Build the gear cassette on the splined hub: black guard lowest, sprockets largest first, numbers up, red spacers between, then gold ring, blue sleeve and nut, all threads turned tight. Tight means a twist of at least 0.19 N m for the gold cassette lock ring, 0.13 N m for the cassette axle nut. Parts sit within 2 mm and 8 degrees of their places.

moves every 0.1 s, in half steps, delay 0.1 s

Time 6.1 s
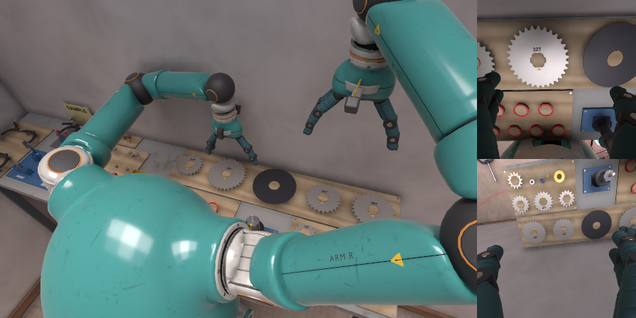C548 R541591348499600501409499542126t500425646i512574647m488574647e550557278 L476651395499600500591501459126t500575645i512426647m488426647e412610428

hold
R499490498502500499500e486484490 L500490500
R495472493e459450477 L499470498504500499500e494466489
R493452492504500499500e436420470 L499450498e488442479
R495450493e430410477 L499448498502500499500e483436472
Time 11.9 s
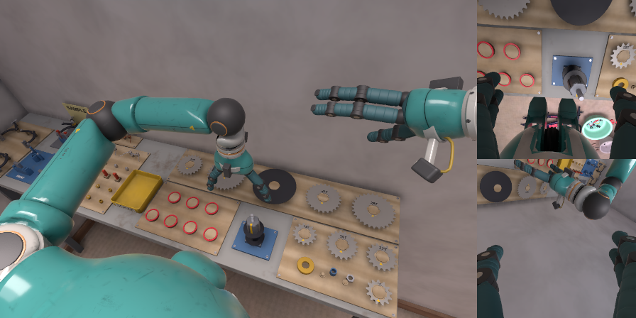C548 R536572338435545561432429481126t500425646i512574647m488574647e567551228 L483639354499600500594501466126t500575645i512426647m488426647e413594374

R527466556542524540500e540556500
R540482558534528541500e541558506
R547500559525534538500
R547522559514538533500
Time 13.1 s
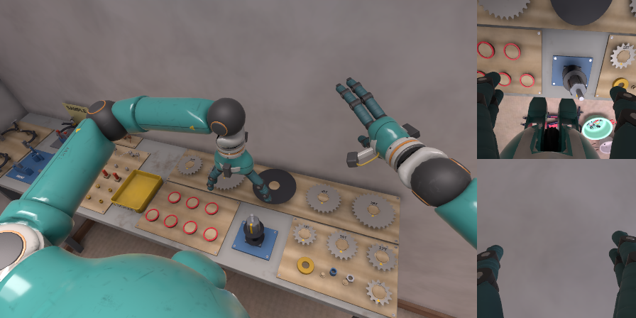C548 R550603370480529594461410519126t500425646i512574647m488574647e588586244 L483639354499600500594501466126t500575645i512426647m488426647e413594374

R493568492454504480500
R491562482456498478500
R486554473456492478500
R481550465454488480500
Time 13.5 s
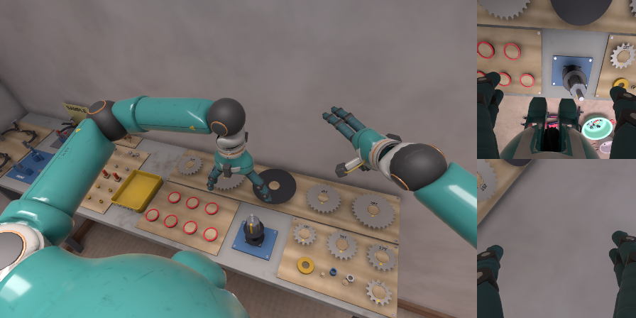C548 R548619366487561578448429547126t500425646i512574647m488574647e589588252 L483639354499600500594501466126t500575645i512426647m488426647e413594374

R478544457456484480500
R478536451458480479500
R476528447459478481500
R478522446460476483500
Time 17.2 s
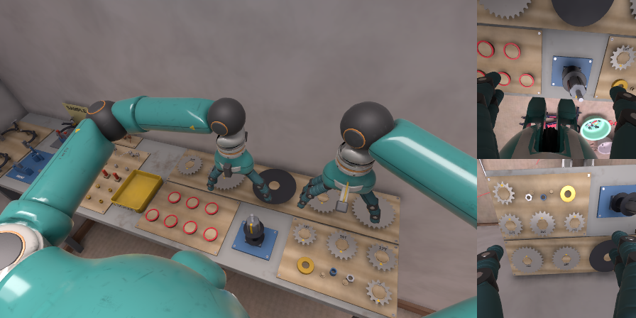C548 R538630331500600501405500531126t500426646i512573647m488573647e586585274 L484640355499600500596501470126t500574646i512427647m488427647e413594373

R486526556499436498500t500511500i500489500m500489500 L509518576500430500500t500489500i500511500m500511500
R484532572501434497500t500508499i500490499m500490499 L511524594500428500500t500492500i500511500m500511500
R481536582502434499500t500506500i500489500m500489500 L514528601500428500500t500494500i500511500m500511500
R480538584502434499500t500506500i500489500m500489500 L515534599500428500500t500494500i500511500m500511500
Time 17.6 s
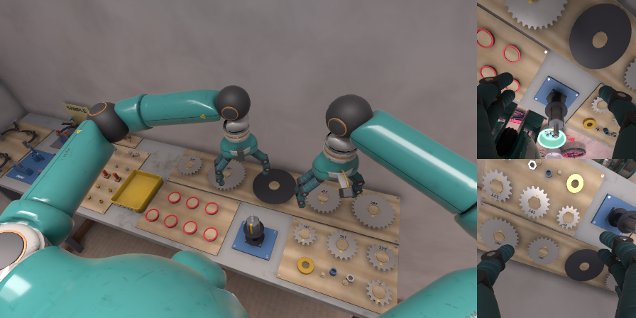C548 R535636344500600500401500483100t500440646i512557647m488557647e583590285 L486644372499600499597501522100t500560646i512443647m488443647e412596374

R480540584502434499500t500506500i500488500m500488500 L513556582500428500500t500494500i500511500m500511500
R480540584502434499500t500507499i500489495m500489495 L510578567502428499500t500493500i500511496m500511496
R480548580502434499500t500508500i500489491m500489491 L506590551502430499500t500492499i500511491m500511491
R482558573502434499500t500508500i500487485m500487485e458524549 L504588541502434499500t500492500i500513485m500513485
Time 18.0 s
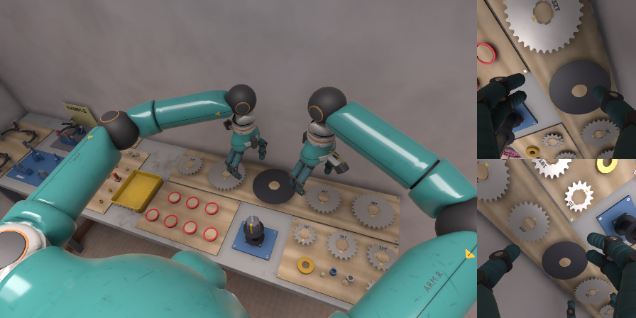C548 R530645363499600499422499438077t500448645i512542644m488542644e574597301 L488658389499600499571502570078t500552646i512457645m488457645e416601373

R486570561502434499500t500509496m500490488 L504570528502460499500t500491496i500510488m500510488
R489576551504434499500t500509492i500497493m500497493 L504548518502486499500t500491492i500504493m500504493
R490580542504434499500t500509489i500499498m500499498 L503524508t500491489i500502497m500502497
R490574538502438499500t500511489i500501500 L501508502t500489488i500499500m500499500
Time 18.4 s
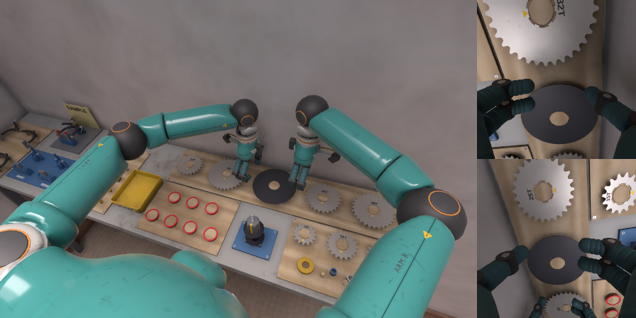C548 R527661376500600498462498408055t500460640i512532631m488531631e566604311 L489672394499600499551501586055t500540640i512469631m488469631e419609372

R493554528502462499500t500508498i500497499m500496499 Lt500492497i500503499m500503499
R495538517t500497504i500499500m500499500 Lt500503502i500501500m500501500
R498520507t500499499 Lt500501499
R499506503t500502496i500498500m500499500 L500500500t500498497i500501500m500501500
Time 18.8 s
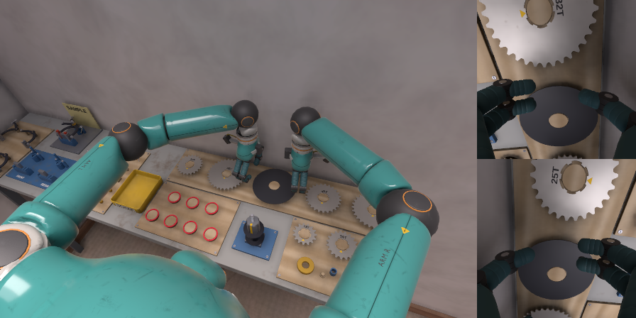C548 R526672381500600498484498401048t500465636i512530631m488529630e560610315 L489672395499600499552501586047t500535635i512470631m488470631e419609372

Rt500508495i500494498m500495498 Lt500493497i500504499m500504499
Rt500501497i500500499m500501500 Lt500499498i500499500m500499500
R500502500t500500498i500502501 L500502500t500500498
R502516493499500498500i500503501 L501516497
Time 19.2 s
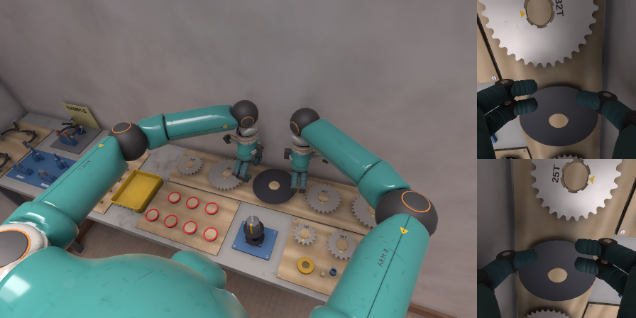C548 R526672381500600499484499401041t500470631i512528630m488528630e560611315 L489672395499600499552501586042t500531631i512471630m488471630e419609372

R502532487497500499500t500499499 L502530493
R502538487497500499500i500501500 L502536493499500503500
R500536489 L501534496
R500532494499500498500 L499532498
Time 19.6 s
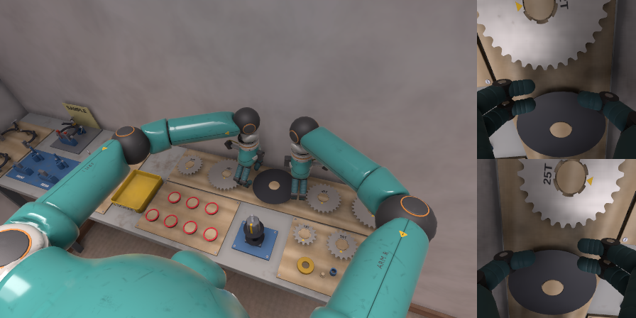C548 R526679379501600498484498401045t500468630i512530631m488530630e560613314 L489678393498600499552502586045t500531630i512470630m488470630e420612371

R501526496 L499526498
R499514498 L500514500
R500506500
hold
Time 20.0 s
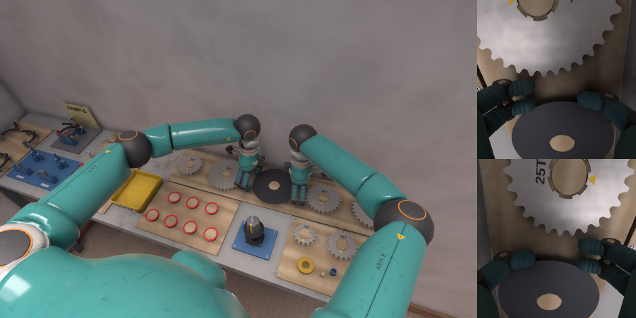C548 R526683378502600497484498401045t500468629i512530631m488530630e560616313 L489683393498600499552502586045t500531630i512470630m488470630e420615370

hold
R496500501 L501500497
R494500502 L503500497
R493500505 L506500498
R492500503 L508500497
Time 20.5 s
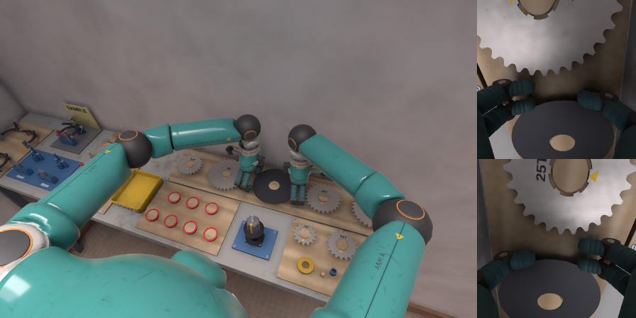C548 R525683378502600497484498401045t500468629i512530631m488530631e560616314 L489683393498600499552502586045t500531630i512470630m488469631e420615370

R492500503 L509500497m500501500
R491500503
hold
R492500501 L509500497
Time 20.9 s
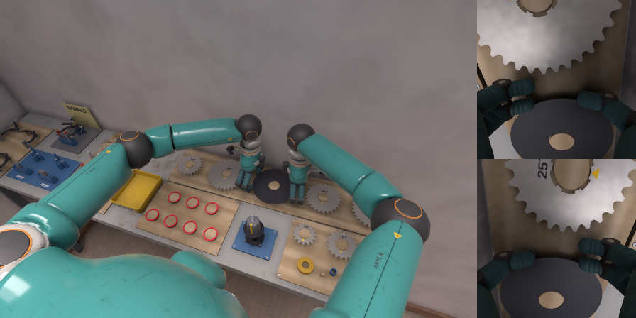C548 R525683379502600497483498401046t500468629i512530631m488532631e559616314 L490682393498600499551502586045t500531629i512470630m488468631e421615370

R492494501t500501501m500498500 L509492497m500503500
R492484501 L507482495
R494466500m500497500 L506466498m500504500
R494448500i500498499m500498499e504468505 L506448498501500497500
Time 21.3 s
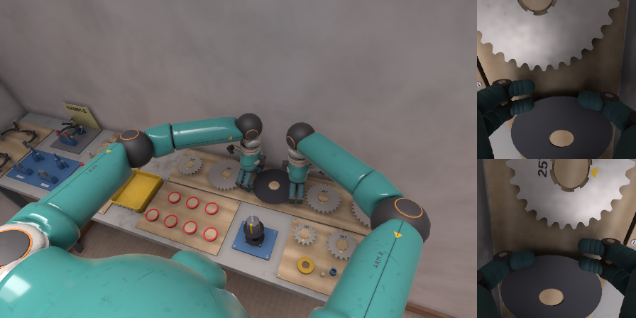C548 R525682379502600497483497401046t500468630i512530631m488532631e559616315 L490681393498600499552502586046t500532630i512470630m488468631e421614370

R492436496t500505499i500495499m500495499e504460505 L504434494m500504499
R488430491t500508497i500493498m500493497 L502428487t500500499
R484422478499498503500m500492497 L497422475t500499500i500502500m500503500
R478422463i500498499 L492422460t500494498i500505499m500507498
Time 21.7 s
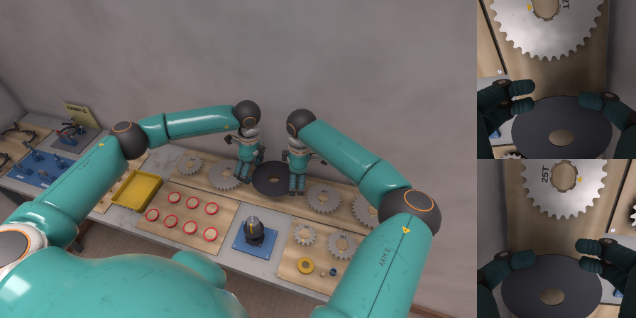C548 R524669378502600497483498401044t500469630i512526629m488533631e561608314 L490668392499600499552501586046t500532630i512470630m488468631e419607372

R472426446t500505498i500502501m500493498 L486424445t500493498
R467434433t500503499i500503501m500494498 L482432432t500495498i500502499m500506498
R464446424t500502499i500504501m500495498 L478448423t500497499i500499500m500506498
R463460418t500501500m500495499 L478462417t500499499m500506498
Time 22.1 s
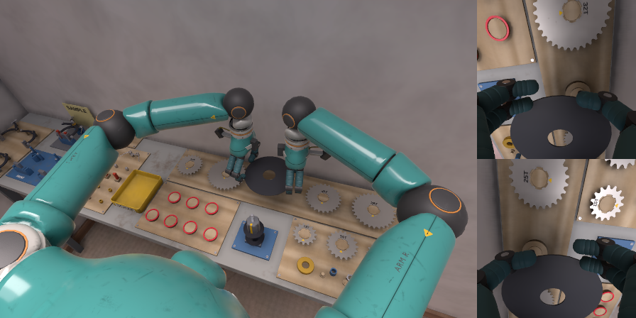C548 R520653367502600497484498401043t500470629i512526629m488533631e566601310 L486653381499600500552501585043t500530630i512474630m488466631e413600374

R463478416m500496499e520486480 L477476413i500498501m500505499
R461492416t500501500i500502501e517490481 L477488413t500500499
R463496422 L477496419i500498500
R465496428m500497499 L479496425m500504499
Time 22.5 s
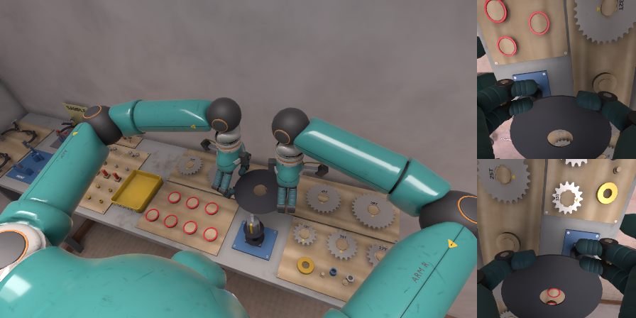C548 R514648349503600498483498401044t500469629i512528630m488533631e571598305 L479648363498600500552501586044t500530629i512472630m488466631e407598375

R470500441t500500499 L485500437t500501500i500499500
R475502456t500500499 L491500452
R481506471t500500501 L497504469497500499500
R486514484t500500501i500501500 L502512482
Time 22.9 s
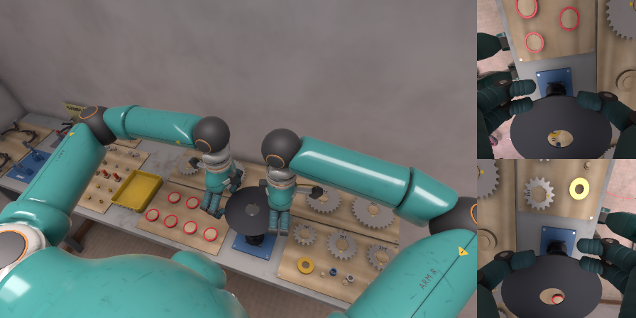C548 R509648336502600498484498401045t500469629i512529631m488533631e573598302 L474647350498600500552501586045t500530629i512471630m488467631e406598375

R490522495 L505520492
R491526499498498501500 L507524495
R492526501 L508526497i500499500
R492526501 L508524497
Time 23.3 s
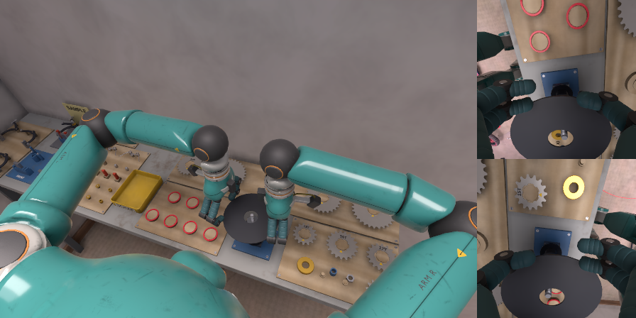C548 R508652334503600497483498401045t500469630i512530631m488532631e573601302 L473652348498600499552502585045t500531629i512471630m488467631e405601375

R492520501 L508518497
R492512501 L508512499
R492506501
hold
